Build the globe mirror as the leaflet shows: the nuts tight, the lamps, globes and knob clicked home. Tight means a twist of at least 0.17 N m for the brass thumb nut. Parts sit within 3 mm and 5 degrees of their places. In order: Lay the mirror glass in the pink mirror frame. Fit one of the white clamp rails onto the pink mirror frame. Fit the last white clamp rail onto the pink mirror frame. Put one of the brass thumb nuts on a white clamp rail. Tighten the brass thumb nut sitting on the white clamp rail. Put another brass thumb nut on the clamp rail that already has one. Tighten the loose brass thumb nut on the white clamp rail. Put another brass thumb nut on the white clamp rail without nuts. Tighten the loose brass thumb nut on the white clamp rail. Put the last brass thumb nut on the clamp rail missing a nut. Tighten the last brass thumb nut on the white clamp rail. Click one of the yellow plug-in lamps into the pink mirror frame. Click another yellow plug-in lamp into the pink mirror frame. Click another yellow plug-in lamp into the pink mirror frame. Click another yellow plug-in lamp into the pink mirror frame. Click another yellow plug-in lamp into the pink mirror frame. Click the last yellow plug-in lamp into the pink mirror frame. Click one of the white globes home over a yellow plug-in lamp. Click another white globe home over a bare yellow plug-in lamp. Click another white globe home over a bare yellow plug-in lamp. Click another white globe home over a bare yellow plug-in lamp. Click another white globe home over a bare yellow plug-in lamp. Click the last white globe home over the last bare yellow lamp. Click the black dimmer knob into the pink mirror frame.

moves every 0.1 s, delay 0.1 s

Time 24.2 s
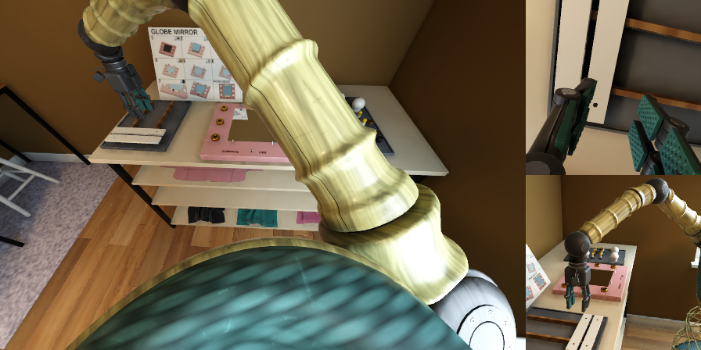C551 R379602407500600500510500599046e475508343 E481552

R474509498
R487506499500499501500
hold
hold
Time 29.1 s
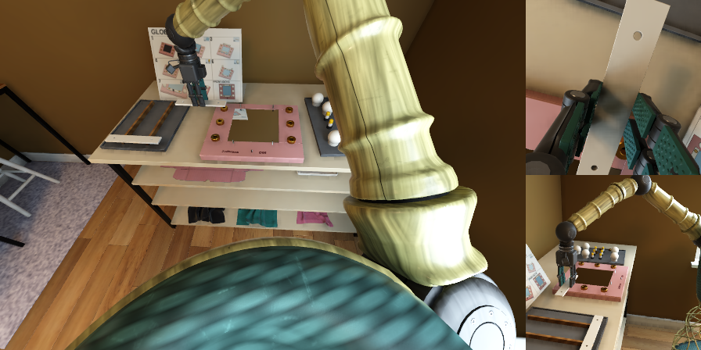C551 R437605435500600500505500600035e520499361 E481552

R551500522
R550500521
R550500522500500500500
R550500522
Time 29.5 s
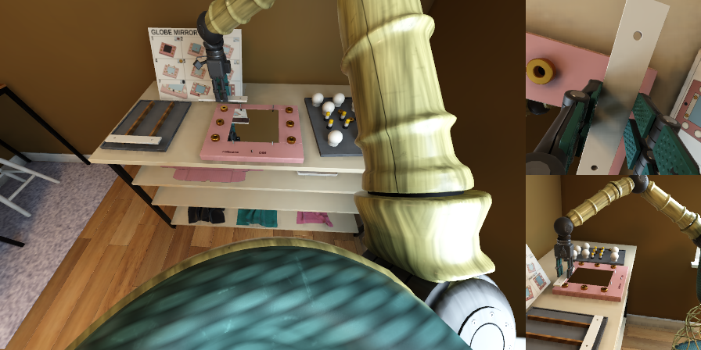C551 R456605443500600500505500600035e532499363 E481552

R549503521
R545507519e529508506
R534511515
R522514510
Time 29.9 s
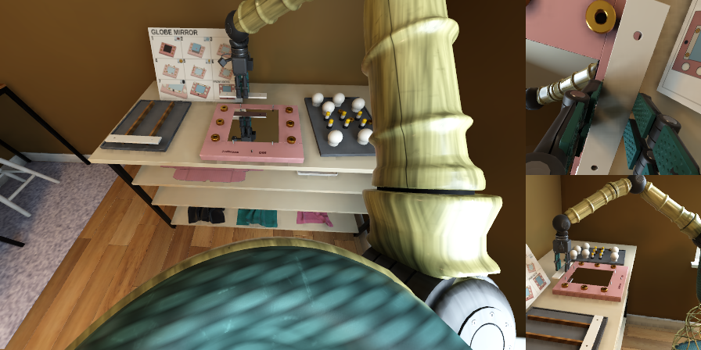C551 R478608453499600500505500600035e547502366 E481552

R510509505
hold
hold
hold
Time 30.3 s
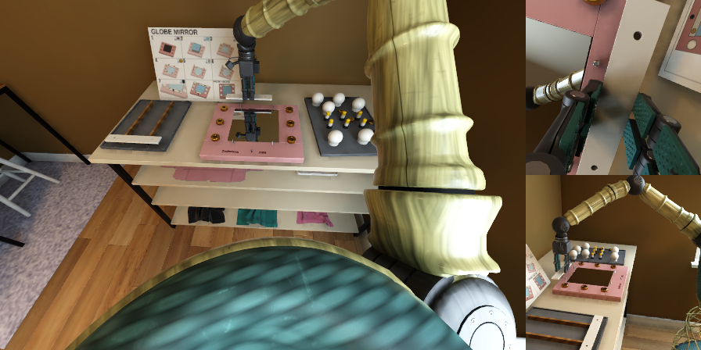C551 R481610454500600500505500600035e549503367 E481552

R506501493500499500500
R513502487
R516502484500499500500
R515502485
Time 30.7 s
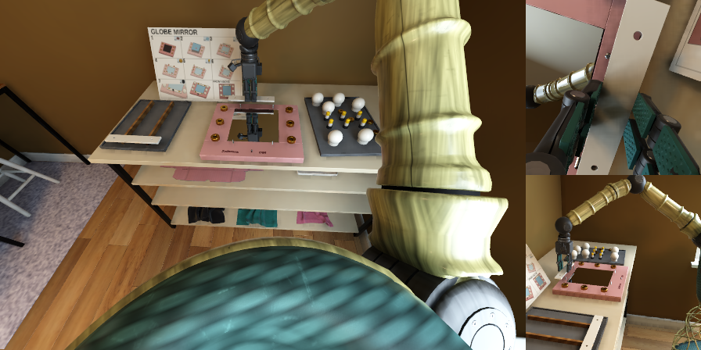C551 R485611450500600500503500600035e553500365 E481552

R511502488
R507501492
R504500496
R502502498
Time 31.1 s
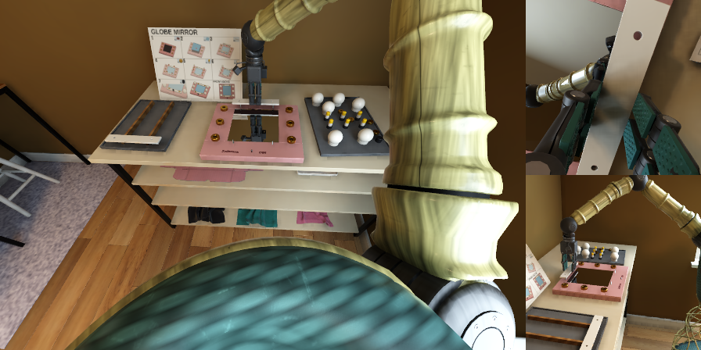C551 R489612446500600500503500600035e556498363 E481552

R501504499
R500505499
R500506500
R500508500
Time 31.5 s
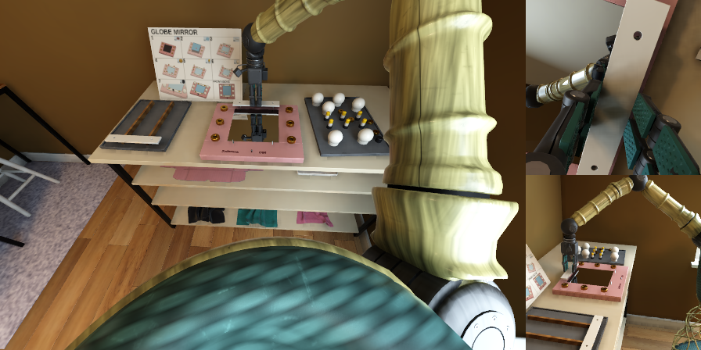C551 R489614446500600500503500600035e556498364 E481552

R500512500
R500516500
R500517500
hold
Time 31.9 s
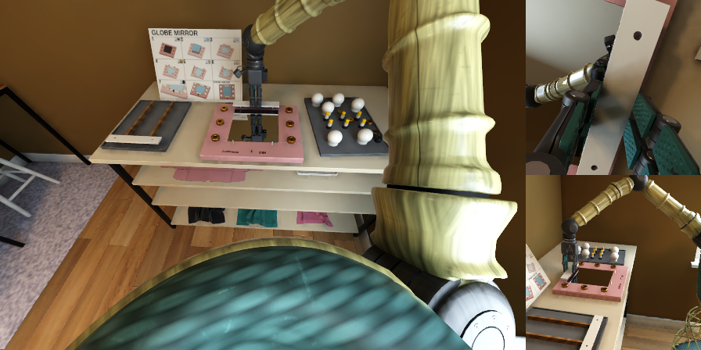C551 R489614447500600501503499600035e556498365 E481552

hold
R500509500
R500502500
R501498500e504500500
R501494500
hold
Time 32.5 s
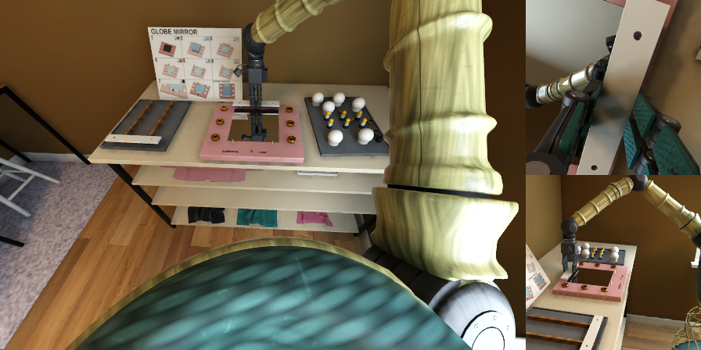C551 R490613446500600500503500600035e557498364 E481552

R500497500
R500502500
R500505500
R500507500
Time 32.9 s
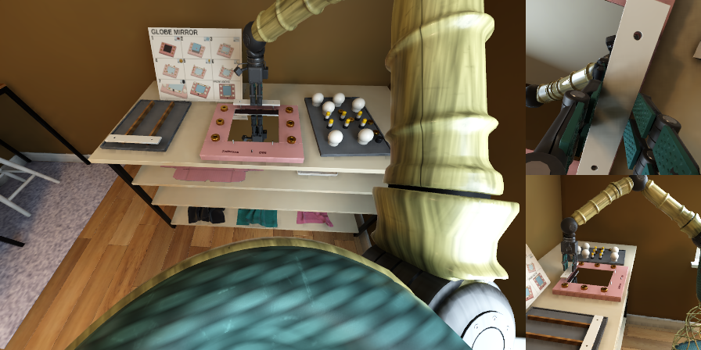C551 R490613446500600500503500600035e557498364 E481552

R499508500
R499509500
R500510499
R500506499
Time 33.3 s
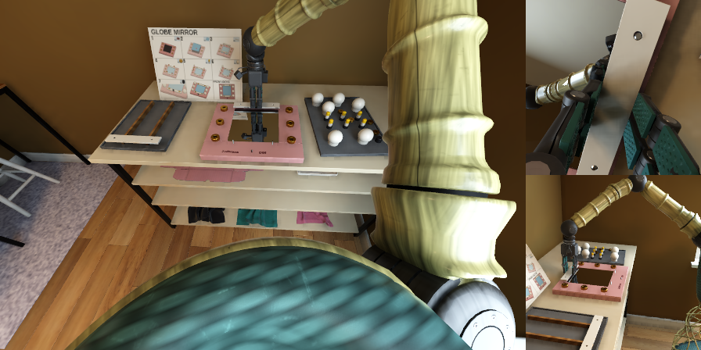C551 R490616446500600500503500600035e557500365 E481552

R500502500
hold
hold
hold
R500500499500500500513
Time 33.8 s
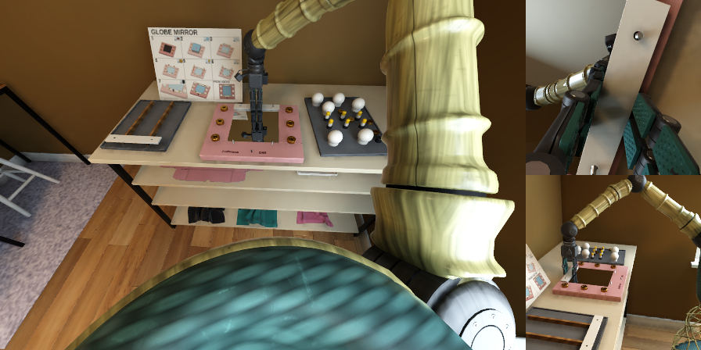C551 R490618446500600500503500600035e556500365 E481552

hold
hold
hold
R500498500
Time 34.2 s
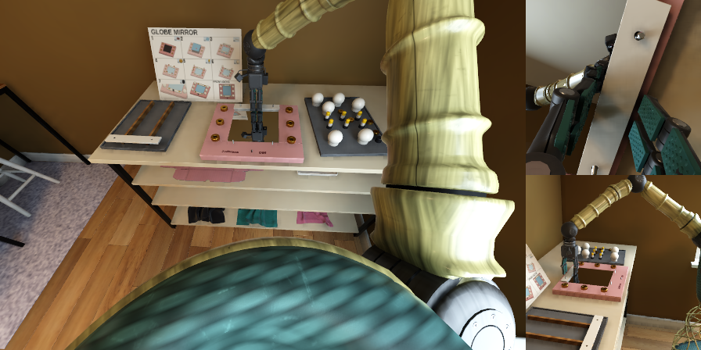C551 R490618446500600500503500600048e556500365 E481552

R500487500
R498473499
R490463495
R479462490500500499497
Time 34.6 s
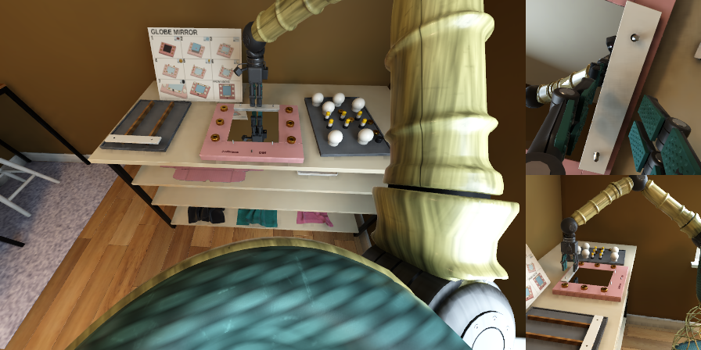C551 R488608445500600500503500600048e556496362 E481552

R465476484e482488492
R453491479500501500500
R449500477
R448500476
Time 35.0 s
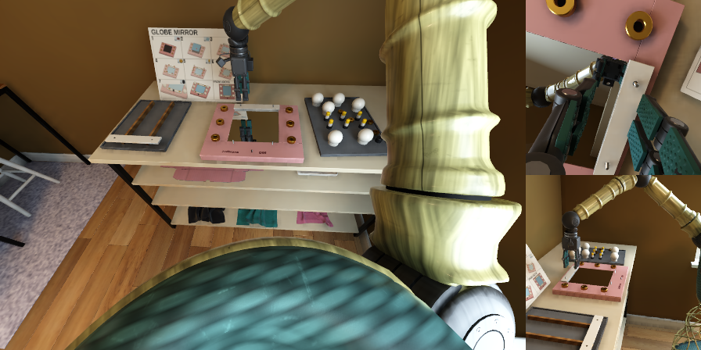C551 R470602437500600500504500600045e546491359 E481552

R449499476
R449500477
R449500477e468501496
R449500476
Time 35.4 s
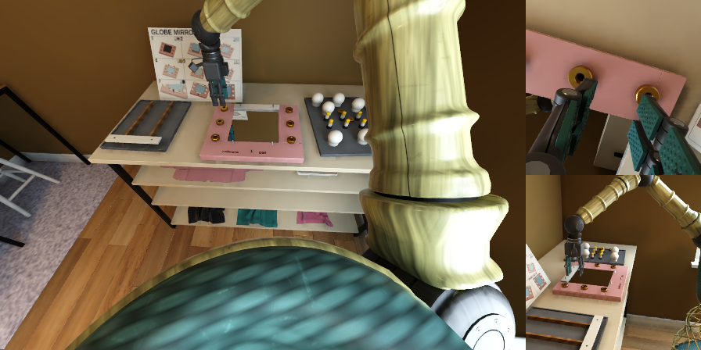C551 R451602428501600500504500600045e534490357 E481552

R450500477
R450499477500501501500
R449499477
R450500477
